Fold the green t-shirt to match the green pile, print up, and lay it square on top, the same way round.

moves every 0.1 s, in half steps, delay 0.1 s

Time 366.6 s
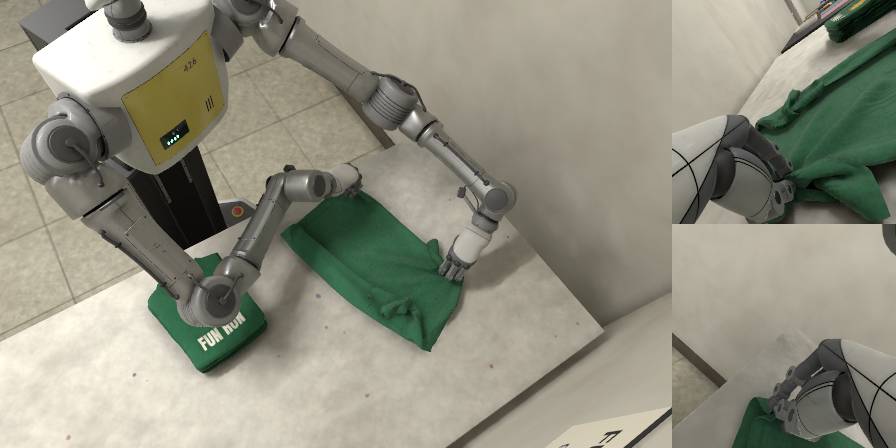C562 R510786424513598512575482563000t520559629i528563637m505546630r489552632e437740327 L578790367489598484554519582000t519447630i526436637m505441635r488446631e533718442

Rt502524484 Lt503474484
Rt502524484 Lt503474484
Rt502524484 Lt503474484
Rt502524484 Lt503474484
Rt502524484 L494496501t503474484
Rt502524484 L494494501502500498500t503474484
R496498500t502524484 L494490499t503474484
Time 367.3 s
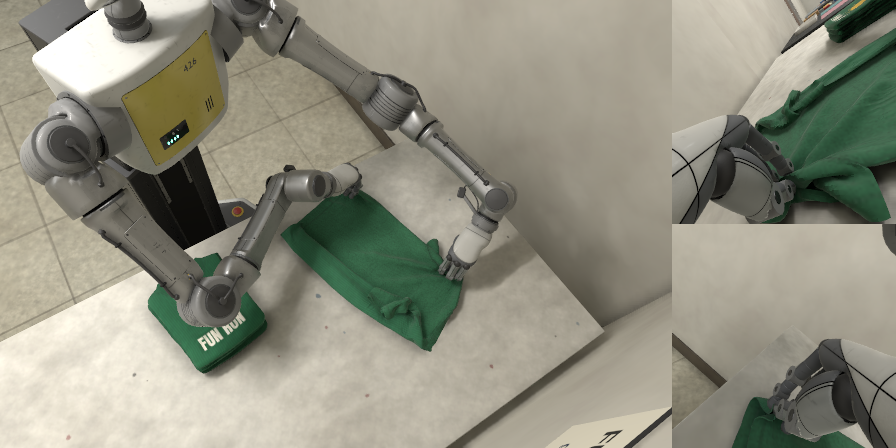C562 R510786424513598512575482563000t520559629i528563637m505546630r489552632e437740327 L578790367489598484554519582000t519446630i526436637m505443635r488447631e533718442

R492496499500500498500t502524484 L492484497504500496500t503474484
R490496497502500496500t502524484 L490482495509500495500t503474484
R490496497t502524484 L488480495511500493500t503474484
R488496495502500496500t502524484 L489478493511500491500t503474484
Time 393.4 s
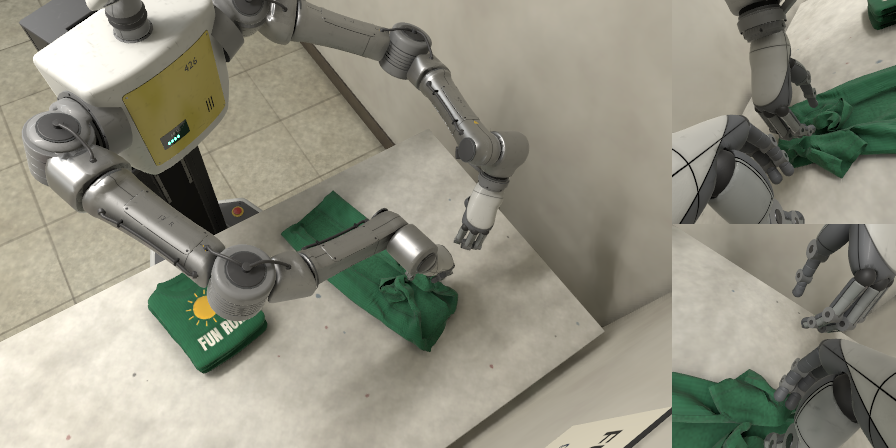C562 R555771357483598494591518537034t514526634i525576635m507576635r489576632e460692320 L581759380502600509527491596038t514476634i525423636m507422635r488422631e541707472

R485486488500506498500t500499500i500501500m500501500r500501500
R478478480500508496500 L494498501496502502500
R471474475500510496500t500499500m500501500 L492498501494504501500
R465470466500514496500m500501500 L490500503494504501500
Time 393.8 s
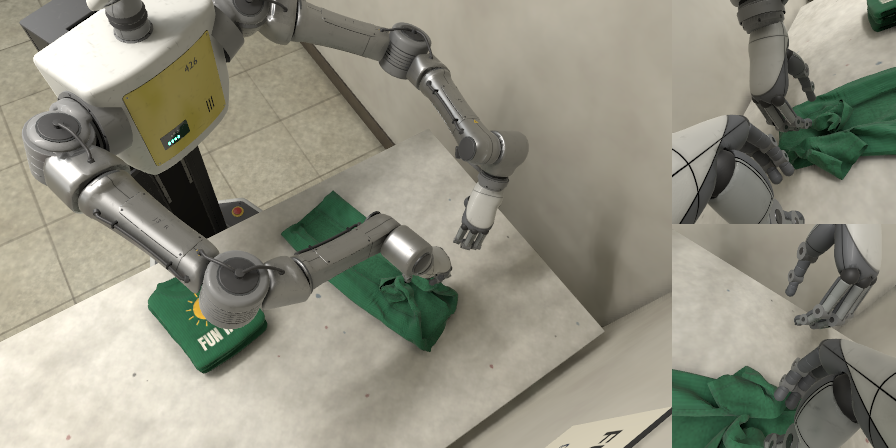C562 R552768354485599494593516533035t514525634i525576635m507576635r489577632e458689316 L580759380502600506528493596038t514476634i525423636m507422635r488422631e541707473

R462468462502516496500t500499500i500501500m500501500r500501500 L488502503494504501500
R462468460502516496500 L486506502494504501500
R462468460500516496500t500498500i500502500m500501500r500502500 L486508500494504503500
R464472460500516496500e466482464 L484508500494504503500
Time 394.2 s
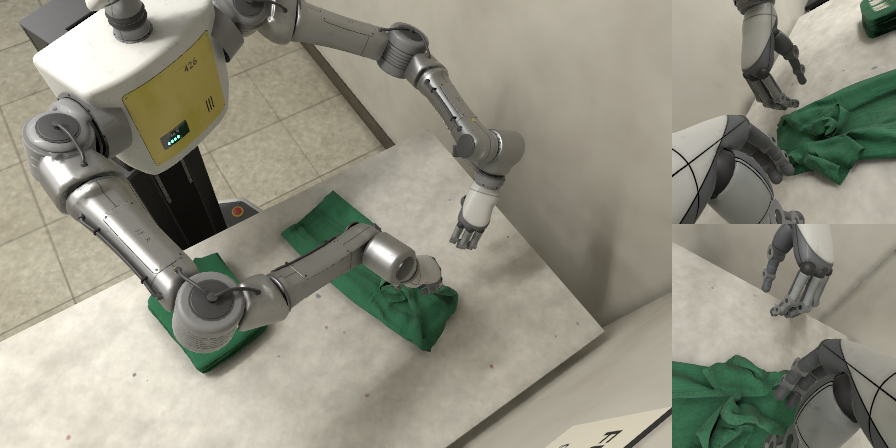C562 R545762346488599497597513523037t514524634i525577635m507577635r489578632e450686306 L578760380501600502531498595038t514476634i525423636m507422635r488422631e541709475

R462476458502516496500m500501500e462484464 L482508500494504501500
R463478456502516496500m500501500e459492465 L482510502494504501500
R463480454500514498500t500499500m500501500 L480510500494506503500
R465484454500512498500 L478514500492506503500
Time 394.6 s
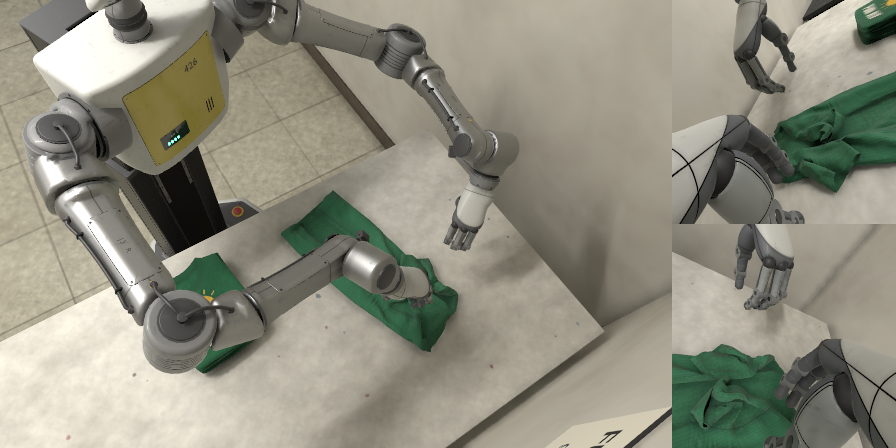C562 R537757336491600499599509510040t514523634i525579635m507579635r489579632e438683295 L575763380499600497535504594038t514476634i525423636m507422635r488422631e539712477

R465488454500510498500i500501500m500501500r500501500 L478516498490506503500
R463490452500510500500 L476520497490506503500
R465490452500508500500t500499500 L470526495489506505500
R467492452500506500500 L467532492489506505500
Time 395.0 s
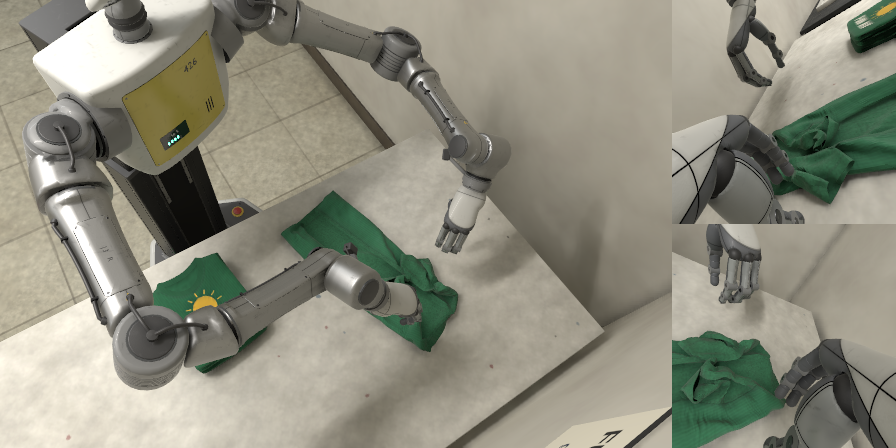C562 R531755327492600499600508504041t514522634i525579635m507580635r489580632e431682291 L571767379496599490538510592038t514476634i525423636m507422635r488422631e538715479

R467492452500506500500 L465536492489506505500
R469494454500506502500 L467534492492506503500
R472496459i500501500e475488487 L469532493492504503500
R479496468500504500500e487492493 L477524493494504503500
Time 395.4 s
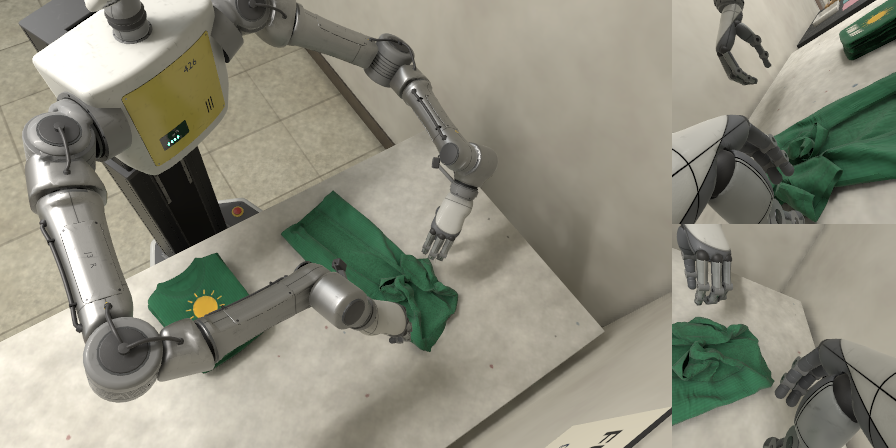C562 R525754318491600500600509500042t514522634i525580635m507580635r489580632e423681286 L564774377493598484542518589038t514476634i525423636m507422635r488422631e535722480

R486496478e488494495 L482518496
R493498489 L490508497498502500500
hold
hold
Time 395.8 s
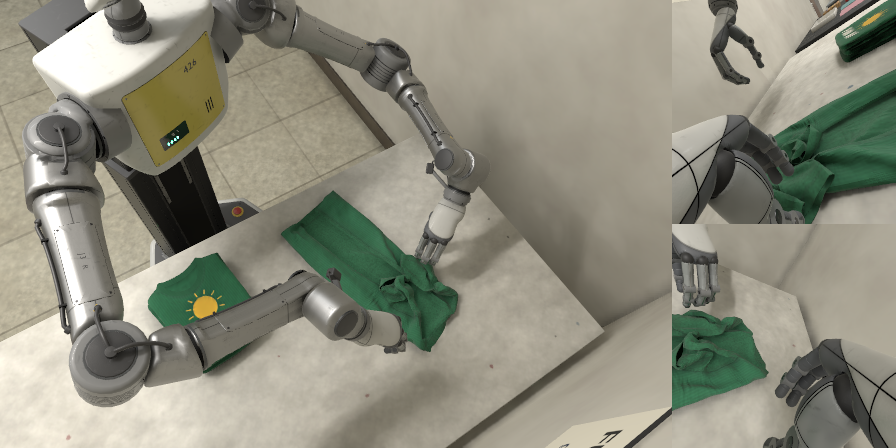C562 R523754313492600500600508498042t514522634i525580635m507580635r489580632e420679285 L561778376491598481543520588038t514476634i525423636m507422635r488422631e533725480

hold
R496498502
hold
L498498502500498500500
L500498500498496502500
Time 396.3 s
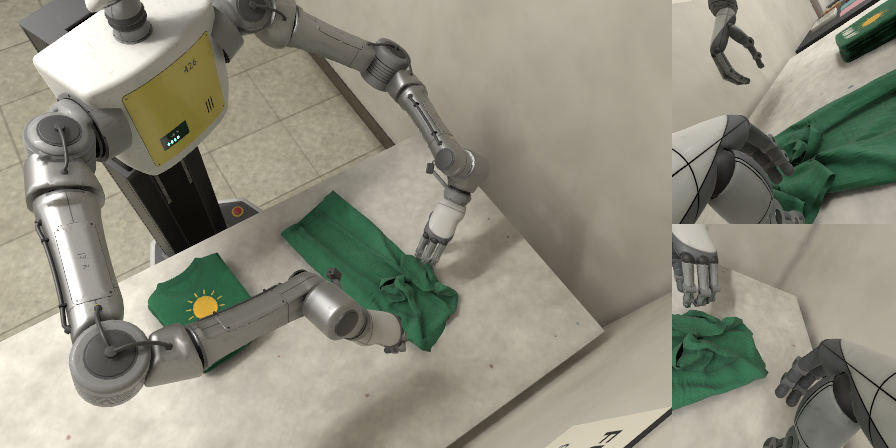C562 R523754313491600500600509498042t514522634i525580635m507580635r489580632e420679285 L561778376491598481543521588038t514476634i525423636m507422635r488422631e533725480

L502502498496494502500
L502506496496490502500
L502508496496488502500
L504508496494486501500
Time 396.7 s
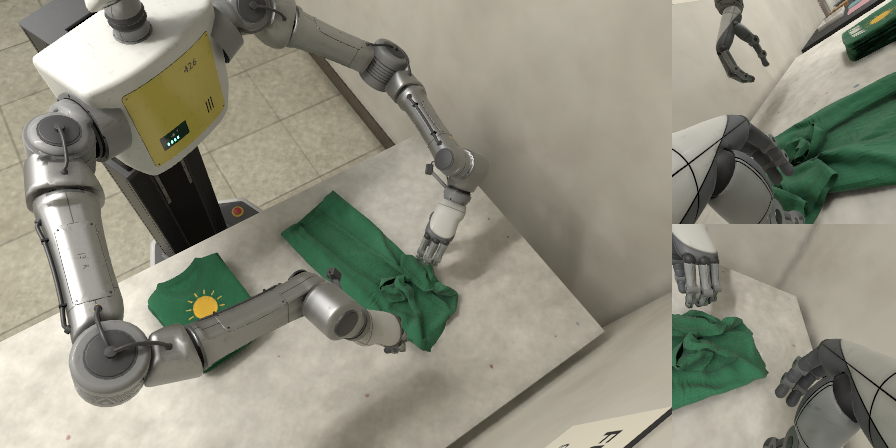C562 R523754313491600500600509498042t514522634i525580635m507580635r489580632e420679285 L562779375491597479537523590038t514476634i525423636m507422635r488422631e532727481

L504510496494484501500
L502514496494484501500
L500514496492484501500
L498516496492484501500
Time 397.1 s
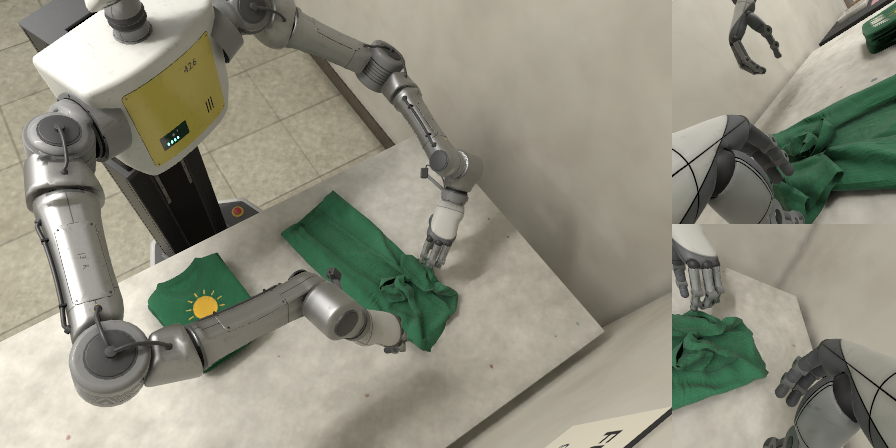C562 R523754314491600500600509498042t514522634i525580635m507580635r489580632e420679285 L563781374492596474529527592038t514476634i525423636m507422635r488422631e530729482

L498518498494486501500
L496518500
L496518500
L496518498
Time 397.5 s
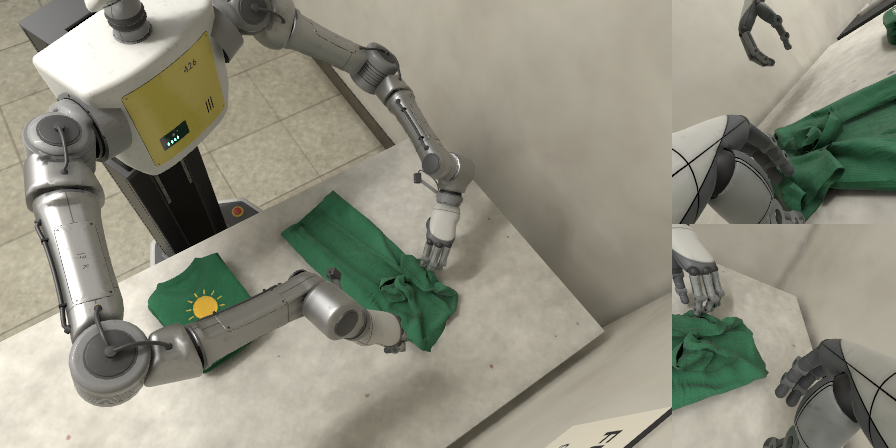C562 R523754314491600500600509498042t514522634i525580635m507580635r489580632e420679285 L563785374493595470520531593038t514476634i525423636m507422635r488422631e527733484

L496514498
L496510498
L498506500
hold
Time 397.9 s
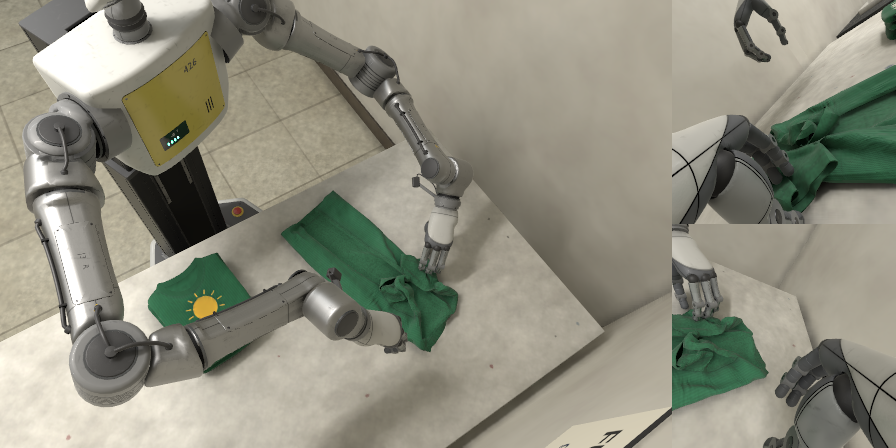C562 R523754314491600500600509498042t514522634i525580635m507580635r489580632e420679285 L563788373494595470520531593038t514476634i525423636m507422635r488422631e526735483

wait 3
Lt500499500i500501500m500502500r500501500
L496502500
Lt500498500i500503500m500503500r500503500
L496502498t500494499i500504499r500506500
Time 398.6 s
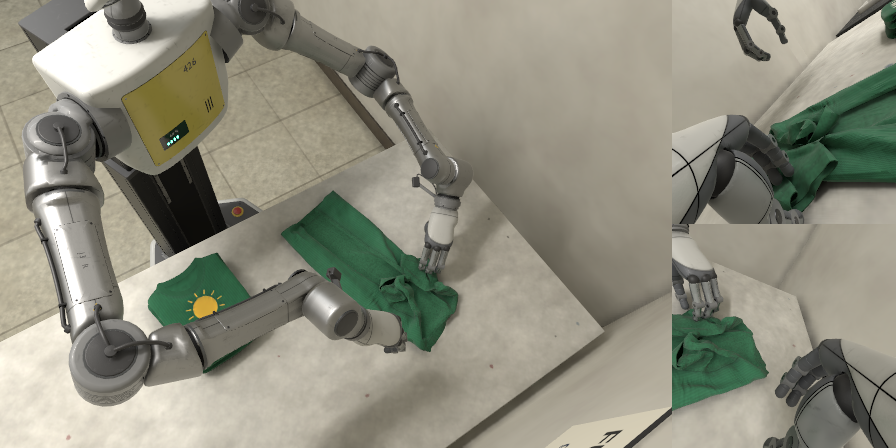C562 R523754314491600500600509498042t514522634i525580635m507580635r489580632e420679285 L563789373494595470520531593035t514475634i525423636m507424635r488423631e526735483

L496500498t501484497i499510498m500504499r500506500
L496498498t503472491i498516495m500508497r500505500
L496496498t504463484i498522493m499512496r500503500
L496496498t503472487m499511497r500504500
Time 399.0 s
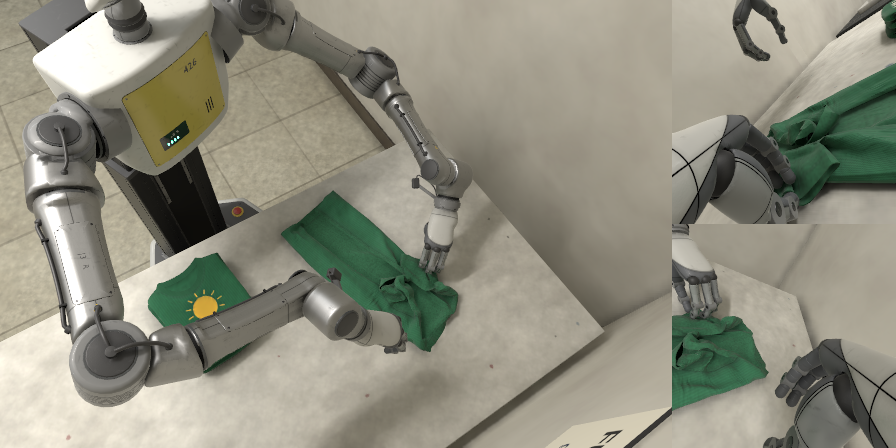C562 R523754313491600500600509498042t514522634i525580635m507580635r489580632e420679285 L563789372494595470520531593001t519452628i524437632m506433633r488430631e526735482

L496496498t501480490i499514495m500508498r500504500
L498496498t501481490i498516494m500505499r500505500
L498496498t501480489i497518493m500505499r500505500
L496496498t501480490i497518494r500504500
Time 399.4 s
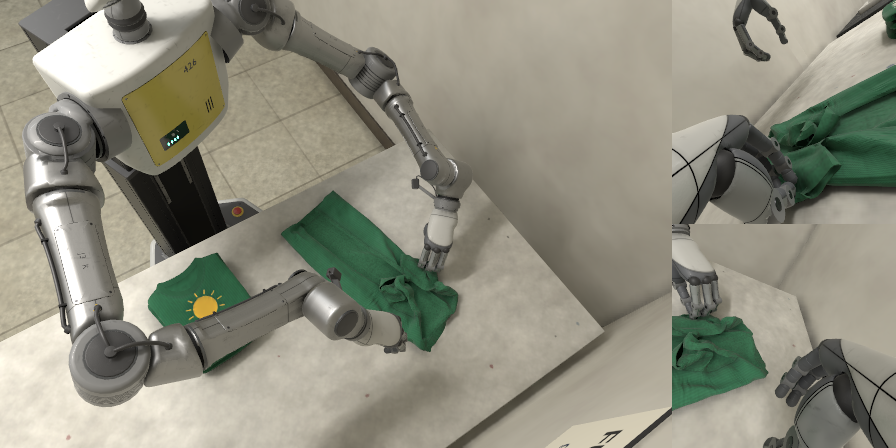C562 R523754313491600500600509498042t514522634i525580635m507580635r489580632e420679285 L563789372494595470520531593000t519449628i525436633m506439632r488435631e526735482

L496496498t502478489i497519493m500506499r500504500
L496496498t502477487i497520492m500506498
L498496498t502475486i496521491m500507497r500503500
L496496498t502475486i495522491m500508497r500503500
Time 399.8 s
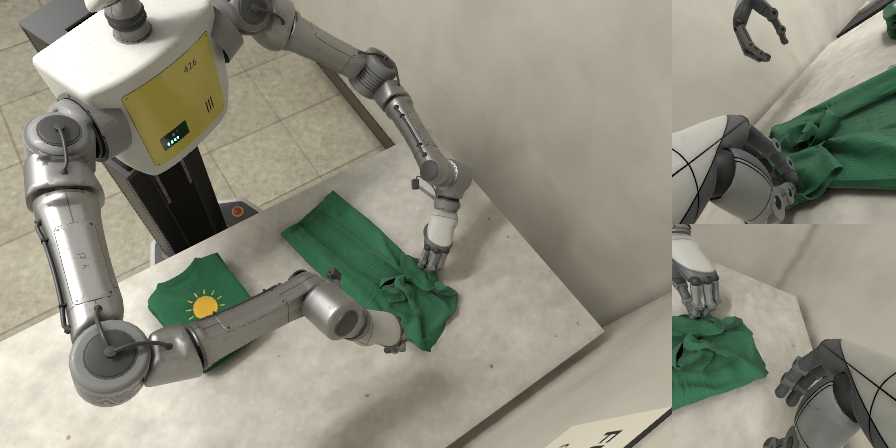C562 R523754314491600500600509498042t514522634i525580635m507580635r489580632e420679285 L563788371494595470520531593000t519449629i527438634m506440633r488439631e526735482

L496496498t502475486
Lt502475486
Lt502475486i493521491m499509497r500502500
Lt503474486m499509496
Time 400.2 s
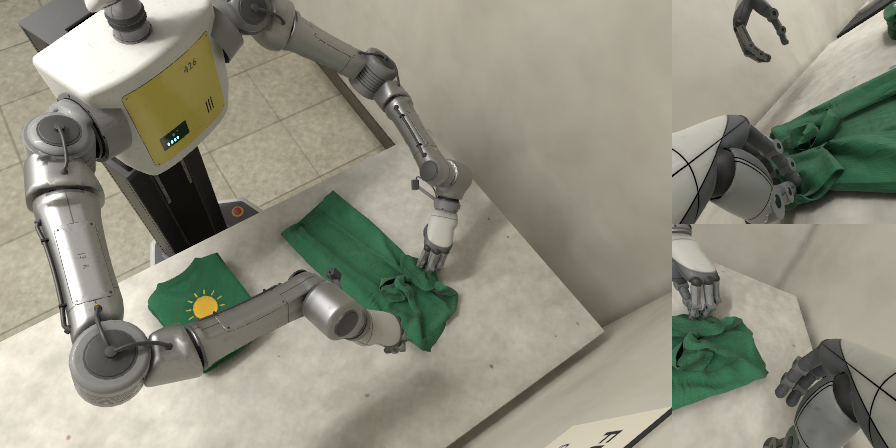C562 R523754314491600500600509498042t514522634i525580635m507580635r489580632e420679285 L563788371494595470520531593000t519448629i529440635m507440633r488442631e526735481

Lt503474486m499510496
Lt503474485m500511495r500502500
Lt503474485i490519491
Lt503474485i490519491m500512495r500502500
Lt503474485
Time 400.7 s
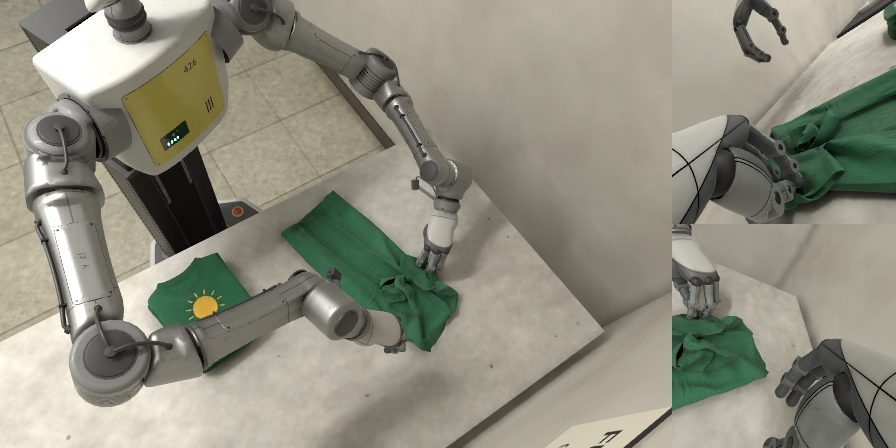C562 R523754314491600500600509498042t514522634i525580635m507580635r489580632e420679285 L563788371494595470520531593000t519446630i531443634m506440634r488444632e526735481

Lt503475484i492518491r500501500
Lt502476486i494522490m500511495
Lt502476485i494523489r500501500
Lt502476486
Lt502476485m500511494
Lt502475485i494525488
L498496500t502475485r500501500
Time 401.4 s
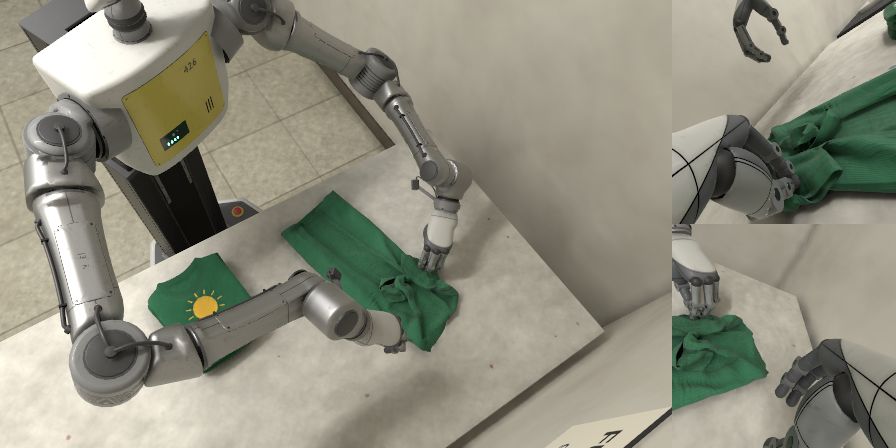C562 R523754314491600500600509498042t514522634i525580635m507580635r489580632e420679285 L563788371494595470520531593000t520444629i526440636m506442635r488446631e526735481

L498494500502500500500t502475485
L496490498504500498500t502475484m499512494
L494486495506502497500t502475484
L495482493510504497500t502475484
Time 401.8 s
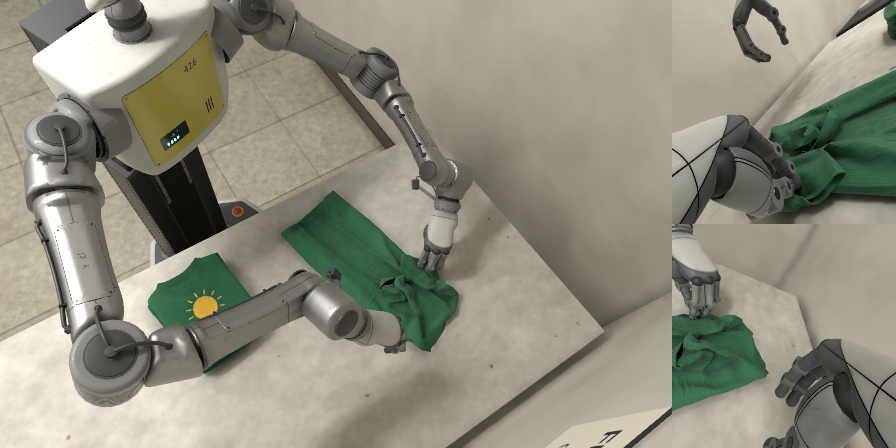C562 R523754314491600500600509498042t514522634i525580635m507580635r489580632e420679285 L562787370494596471520529593000t520443629i527441636m506442635r488447631e527734481

L493478491512506497500t502475484
L491476489512508497500t502475484
L489478487512508497500t502475484e519472472
L487480487513506495500t502475484
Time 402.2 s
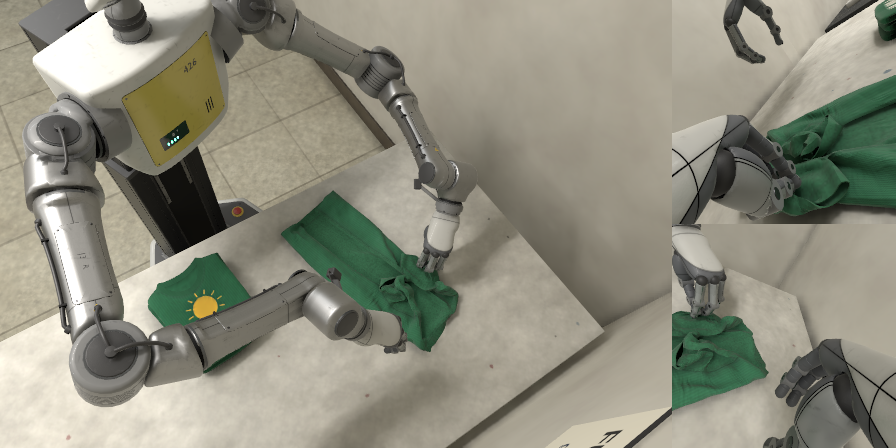C562 R523754313491600500600509498042t514522634i525580635m507580635r489580632e420679285 L561783369495598480525521594000t520443629i527441636m506442635r488447631e530731478

L488480485513506495500t502475484
L486482484513506495500t502475484
L486482480510506497500t502475484
L484484480510506497500t502475484
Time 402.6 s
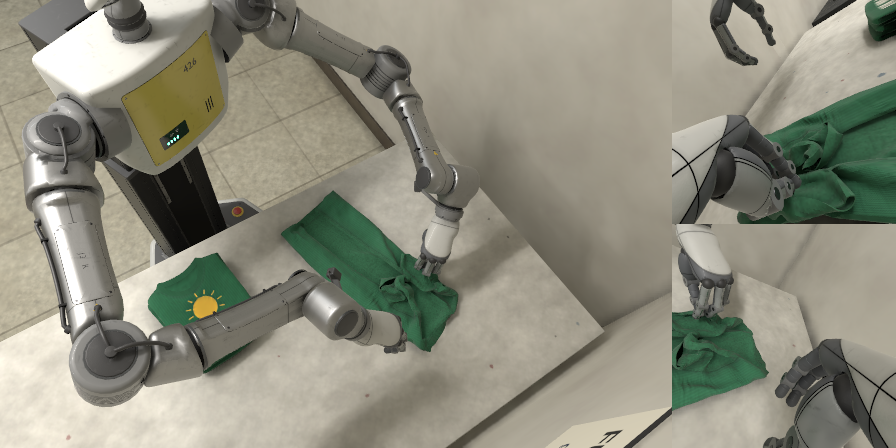C562 R523754314491600500600509498042t514522634i525580635m507580635r489580632e420679285 L559780366497599489530511595000t520443629i527441636m506442635r488447631e533726474

L482484478510506497500t502475484
L480486478511506495500t502475484
L482490478511506495500t502475484
L482494478513506495500t502475484
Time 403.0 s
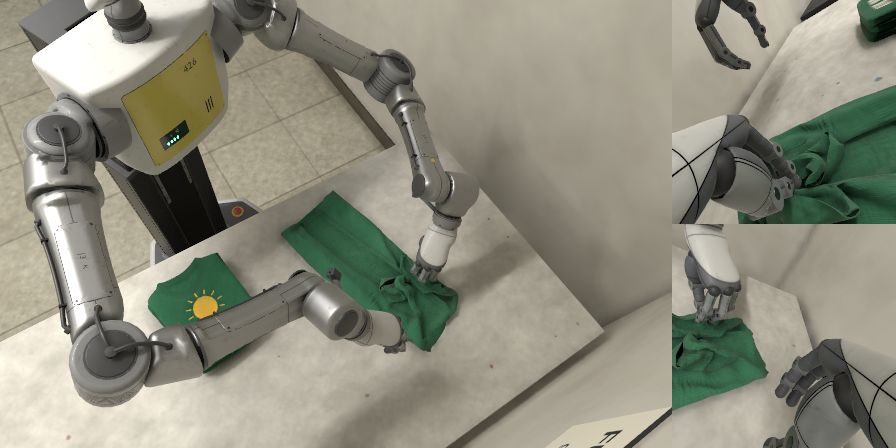C562 R523754313491600500600509498042t514522634i525580635m507580635r489580632e420679285 L556777361499600496534504594000t520443629i527441636m506442635r488447631e534723468

L484496478513504495500t502475484
L482496478513504495500t502475484
L482498480513502495500t502475484
L480498478511504495500t502475484
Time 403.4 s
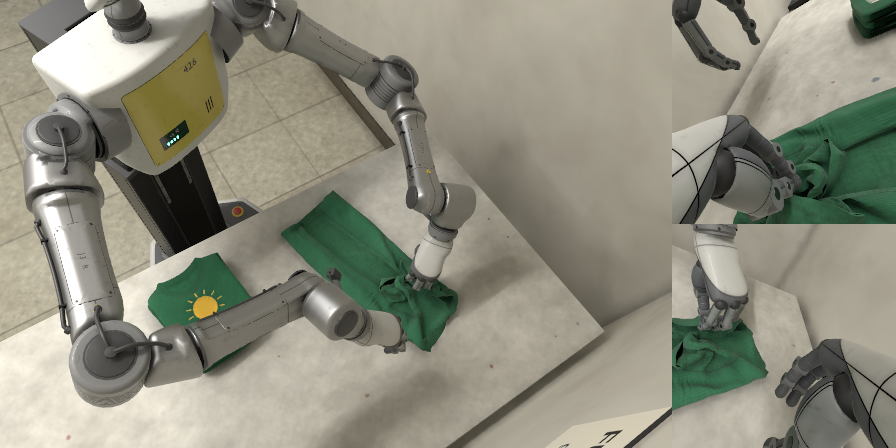C562 R523754313491600500600509498042t514522634i525580635m507580635r489580632e420679285 L553777357502600506537494593000t520443629i527441636m506442635r488447631e535721460

L480502480513504495500t502475484
L482502480513504493500t502475484
L484502480511502495500t502475484
L486500482509502495500t502475484
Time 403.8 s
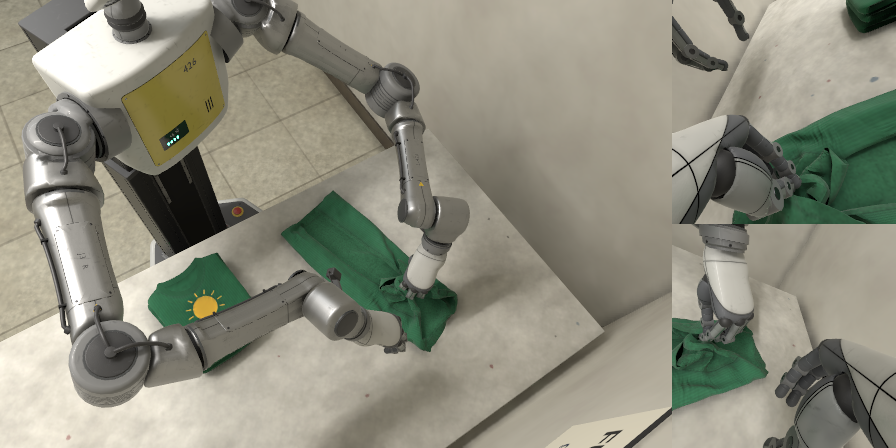C562 R523754313491600500600509498042t514522634i525580635m507580635r489580632e420679285 L550778353506599514539484591000t520443629i527441636m506442635r488447631e535719452

L487502489506502497500t502475484
L491502493504502496500t502475484
Lt502475484
L496498500t502475484
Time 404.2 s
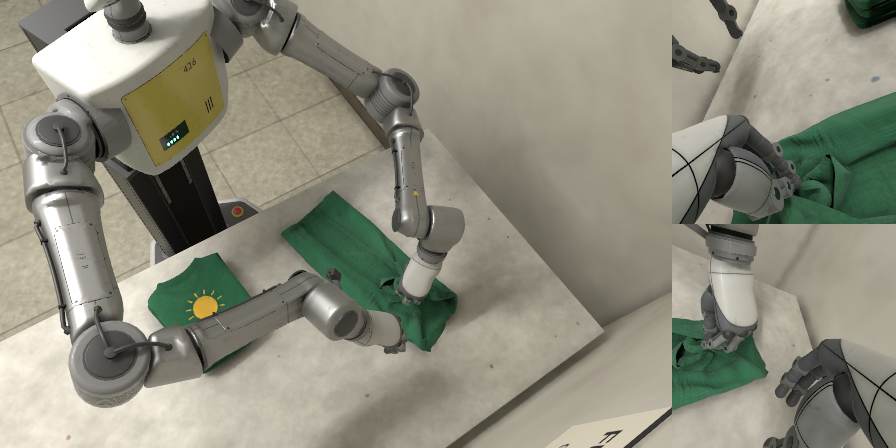C562 R523754313491600500600509498042t514522634i525580635m507580635r489580632e420679285 L548779350509598519540480590000t520443629i527441636m506442635r488447631e534718447

L498498502500500500500t502475484
Lt502475484
Lt502475484
Lt502475484
Lt502475484
Lt502475484
L496502498502500500500t502475484
L492508495t502475484
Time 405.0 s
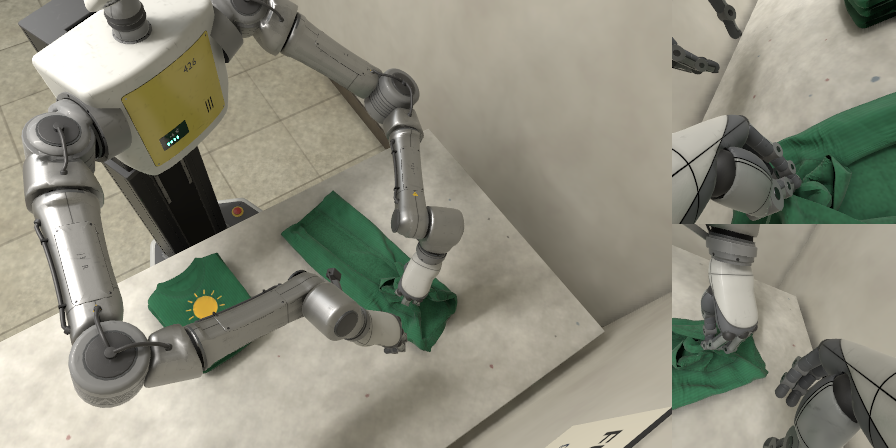C562 R523754313491600500600509498042t514522634i525580635m507580635r489580632e420679285 L548779350509598519540479589000t520443629i527441636m506442635r488447631e534718446

L491516491502500498500t502475484
L489520489502500498500t502475484
L485520486504500498500t502475484
L487518489504500498500t502475484
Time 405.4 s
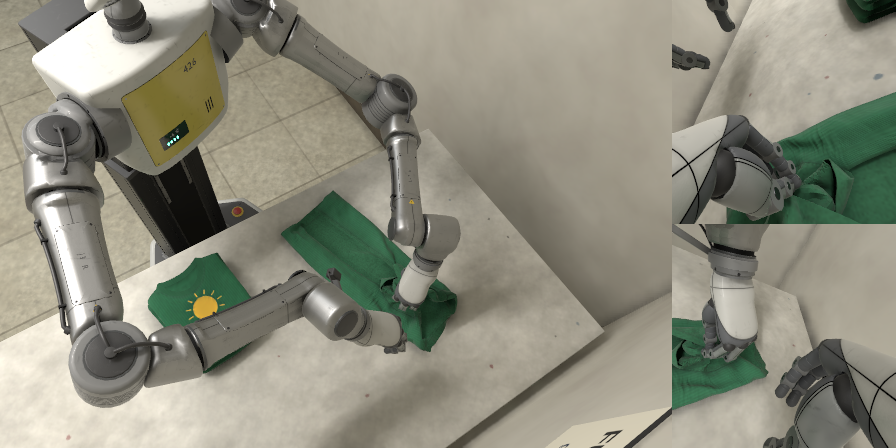C562 R523754313491600500600509498042t514522634i525580635m507580635r489580632e420679285 L546782348509597521540477589000t520443629i527441636m506442635r488447631e533719444

L489514491504500496500t502475484
L493506493t502477485i493523489
L494500497t500488493i495516493m500507497r500497500
L494498499t498505501i497506497m500501499r500494500
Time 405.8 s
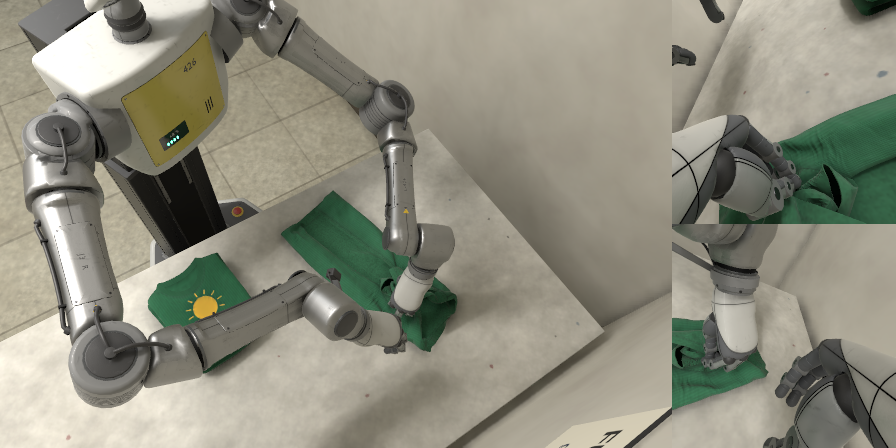C562 R523754313491600500600509498042t514522634i525580635m507580635r489580632e420679285 L545785346511597524539474588000t520443629i527441636m506442635r488447631e531720440

L494498499t496518505i498496500m500494501r500491500
L494498499i498499500m500497501r500494500
L496498500t496523506i498497500m501492501r500494500
L496496500t498510502i499499500m500497500r500497500
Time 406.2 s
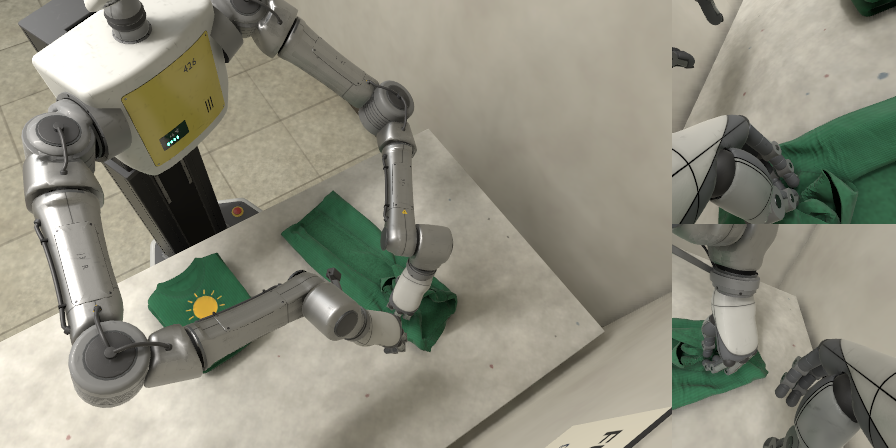C562 R523754313491600500600509498042t514522634i525580635m507580635r489580632e420679285 L544785345511597523539474588004t517458634i526439636m506439636r488439631e531720440

Lt499505500i499495500m500495500r500495500
L498496500t499504500i500493500m500494500r500493500
Li500493500
Lt500503500
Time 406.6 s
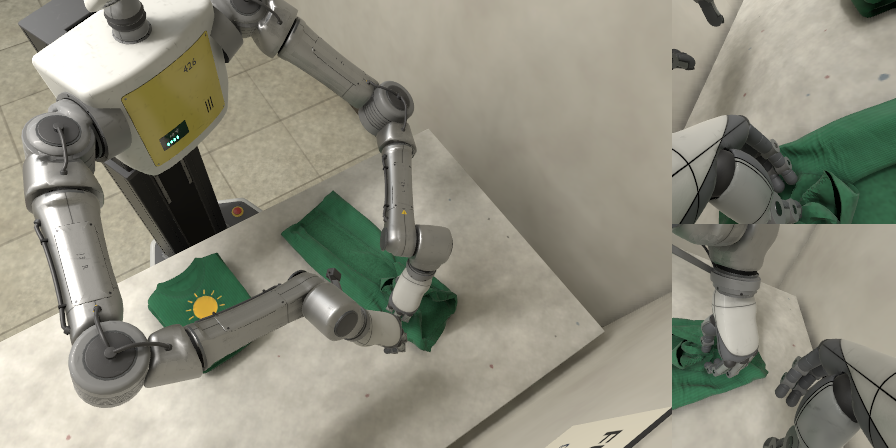C562 R523754313491600500600509498042t514522634i525580635m507580635r489580632e420679285 L543785345511597523539474588021t515468635i525432636m506431635r488431631e531720439

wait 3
Lt500501500i500499500m500499500r500498500
L498496502t500502500i500498500m500498500
L498494502500498500500t500501500i500499500m500499500
L500488502498498502500t500502500i500498500m500498500r500498500
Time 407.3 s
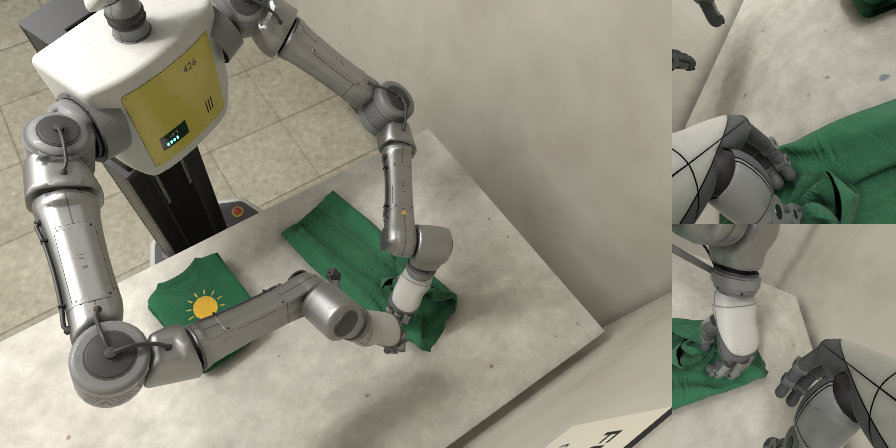C562 R523754313491600500600509498042t514522634i525580635m507580635r489580632e420679285 L543784345511597523539474588025t515470634i525429636m507429635r488428631e531720439

L500482504496496502500
L500476504t500502500i500498500m500498500r500498500
L500472504498496502500
L502466502498496502500t500502500i500498500m500498500r500498500
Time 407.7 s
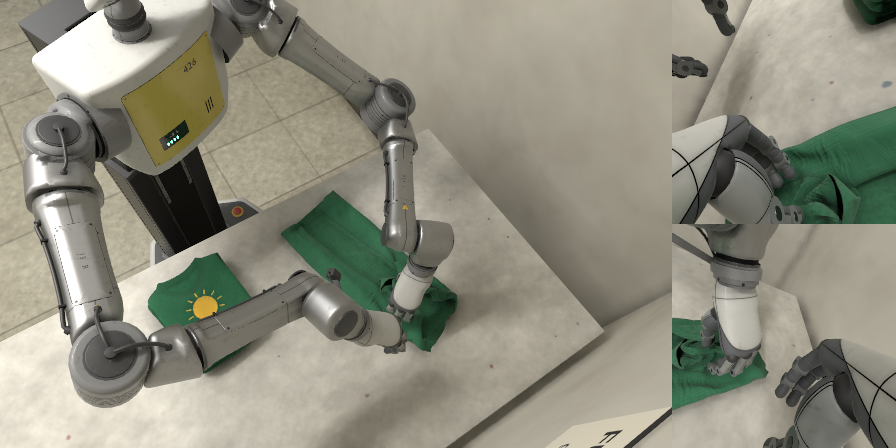C562 R523754313491600500600509498042t514522634i525580635m507580635r489580632e420679285 L543781345509597522537476590029t515472634i525427636m507427636r488426631e532720441

L504464504i500499500
L502464504498498500500t500502500i500498500m500498500
L502468504496498502500i500499500
L502476502r500499500
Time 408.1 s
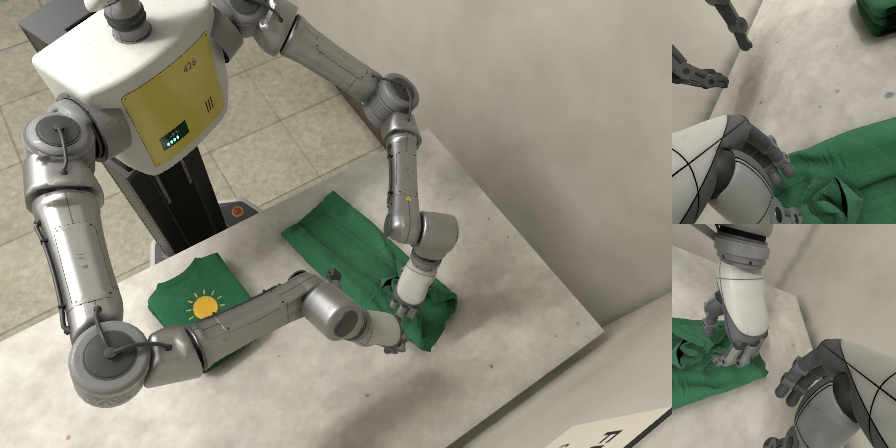C562 R523754313491600500600509498042t514522634i525580635m507580635r489580632e420679285 L544774345508598520535478591033t515473634i525425636m507425636r488424631e533717442

L502484502t500501500
L500492502500498500500
L498496502
hold
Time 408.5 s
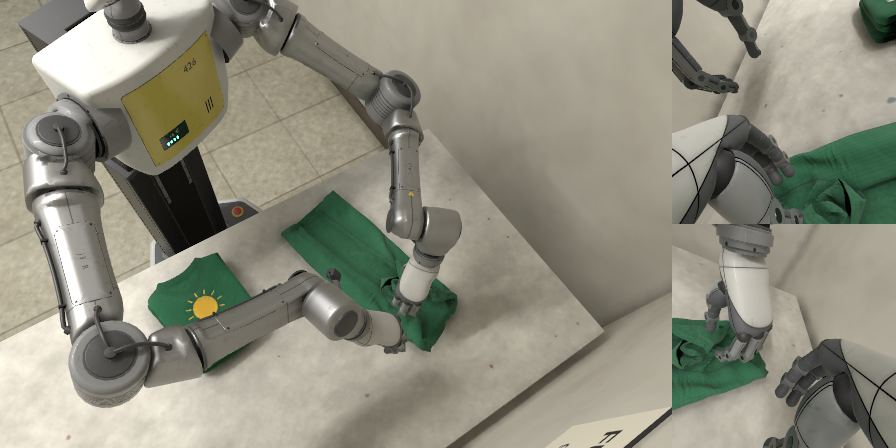C562 R523754313491600500600509498042t514522634i525580635m507580635r489580632e420679285 L545772345507598519535479592034t514474634i525425636m507424636r488424631e534716443

hold
R500498502 L504492504500498500500
L509486507498494500500t500501500i500499500m500499500
R502498500500502500500 L519478512498490500500r500499500
R504498500 L526474517498488500500
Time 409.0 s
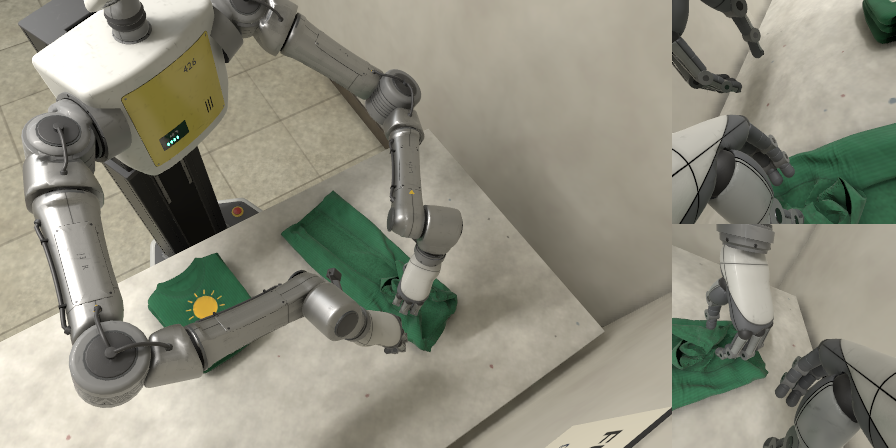C562 R523754313491600500600509499042t514522634i525580635m507580635r489580632e420679285 L546770346507598519533480592034t514475634i525424636m507424636r488424631e535716444

R506498501500502502500 L536468520496484500500t500501500i500499500m500499500
R506498499500502502500 L540466522496482502500
R508498499500504500500 L542466523496482502500t500501500i500499500m500499500r501499500
R508498499500504500500 L542468523496482500500e512480515
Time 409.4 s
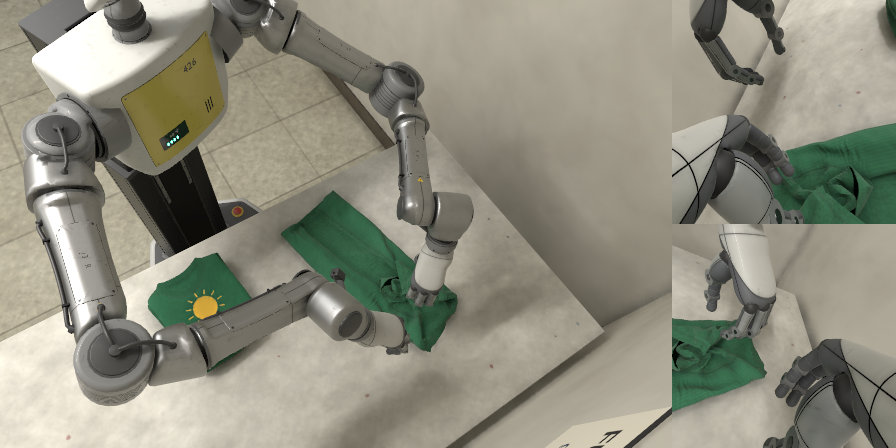C562 R524754313490600500599510497042t514522634i525580635m507580635r489580632e422679285 L552764349505598517523482596036t514475634i525423636m507423636r488423631e537714449

R508498499 L546470523496482500500t500501500i500499500m500499500r500498500
R510498497500502502500 L546474523496482502500r500499500
R510498497 L548478523498482502500t500502500i500498500m500499500r500499500
R510498497500504500500 L548482523498482500500t500501500i500499500
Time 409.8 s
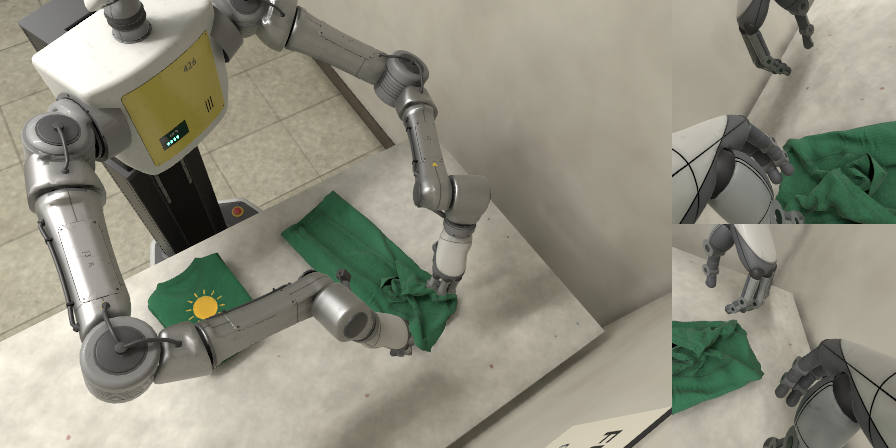C562 R527754312490599501599510495042t514522634i525580635m507580635r489580632e424679286 L562759354502599515510485598038t514476634i525422636m507422636r489421631e539710454

R510498497500506500500 L548484523498482500500t500501500i500499500m500499500r500499500
R512498497500506502500 L548486523498482500500t500501500
R514496498500506502500 L550488523500484500500i500499500m500499500r500499500
R514496498500506502500 L552490524500484498500
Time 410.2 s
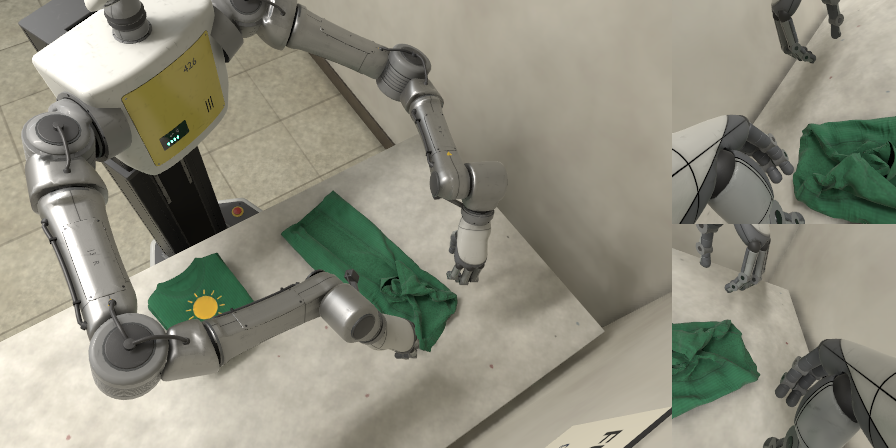C562 R529754311489599501599511491042t514522634i525580635m507580635r489580632e426679288 L572756358499599514497486599040t514477634i525421636m507421636r489420632e540708457

R513498495500506502500 L550492521500486498500t500501500
R512498497500504502500 L542492519500488498500
R508498497500504502500 L533494516500490500500
R504498498 L521496510
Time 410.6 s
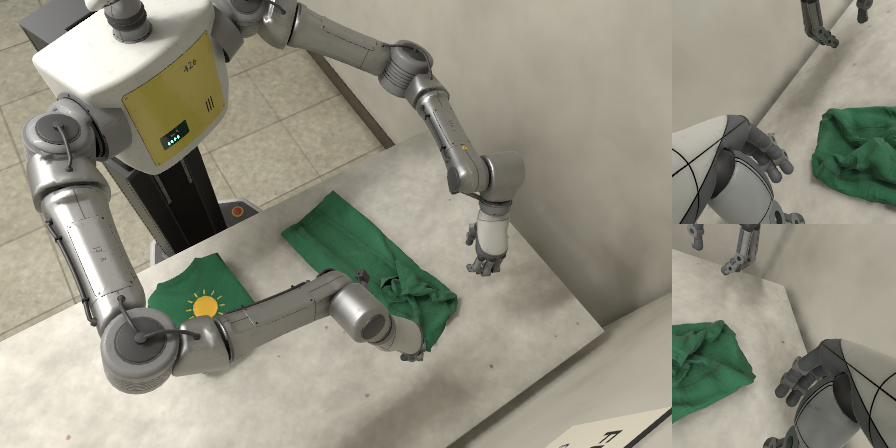C562 R533754310487599502598513488042t514522634i525580635m507580635r489580632e430679289 L583754362498599514487486598042t514478634i525420636m507420636r489420632e541706458

R502498500 L510496505
R500498500 L502496502500498498500
hold
hold
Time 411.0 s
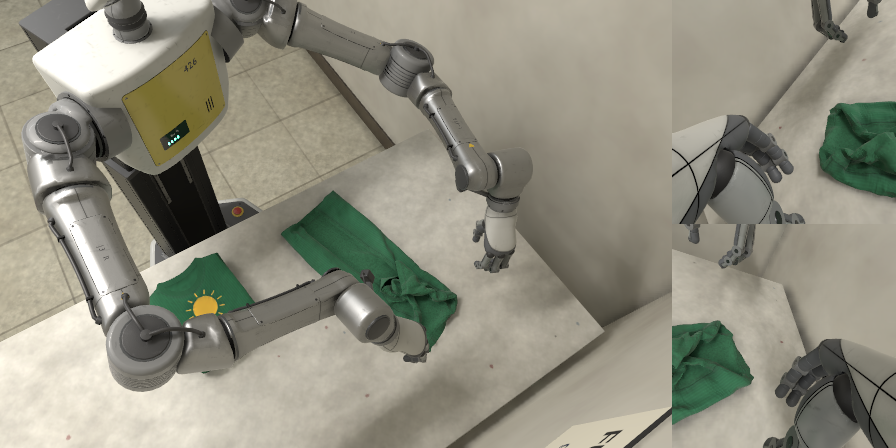C562 R534754310486599502598514487042t514522634i525580635m507580635r489580632e431679290 L586754364498599514484486598042t514478634i525420636m507420636r489420632e541706458

hold
hold
hold
R498500502
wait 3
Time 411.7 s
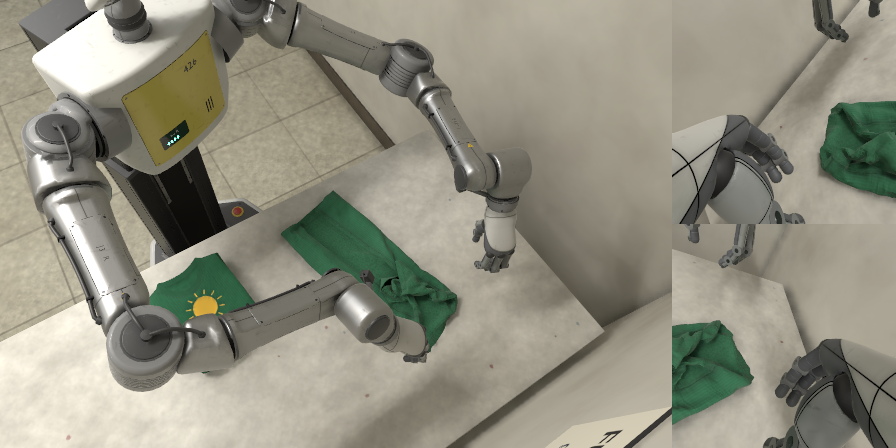C562 R534754310487599502598514487042t514522634i525580635m507580635r489580632e431679290 L586754364498599514484486598042t514478634i525420636m507420636r489420632e541706458

R509506507500502500500 L493506491498498500500
R523514511500504498500 L488514479496496502500
R538526516500506496500 L484528466496494502500
R550534519501510492500 L480534458494492501500
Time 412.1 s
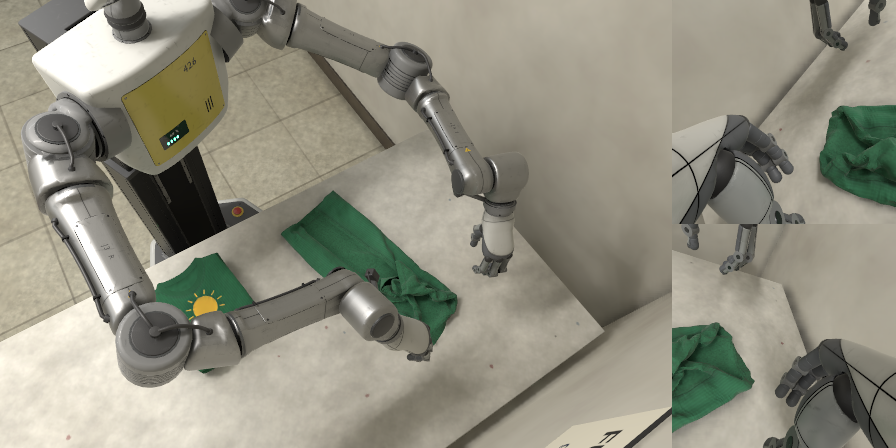C562 R537756311487599503598513485042t514522634i525580635m507580635r489580632e433681292 L585756361497599512482488598042t514478634i525420636m507420636r489420632e541707456

R560542523503512490500 L475542449492490501500
R562546525503512490500 L475546449492488501500
R558548524503512490500e549548552 L475548453490486503500
R550546521501514488500 L478546457490486503500
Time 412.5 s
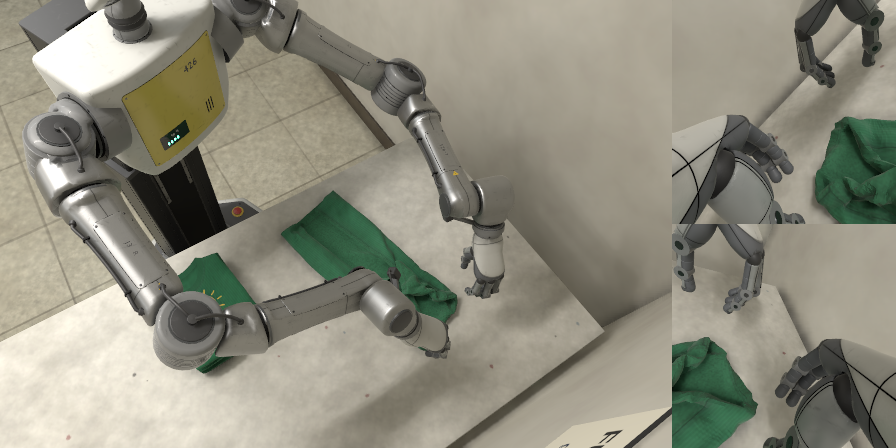C562 R550766316492600506597509477042t514522634i525580635m507580635r489580632e442690299 L581766350495600507475492596042t514478634i525420636m507420636r489420632e537713450

R538544516501514488500 L484544466490486501500
R529542511501514488500 L487542474490488501500
R517540506501512490500 L489540487492490501500
R506540505501508492500 L493538493494492501500
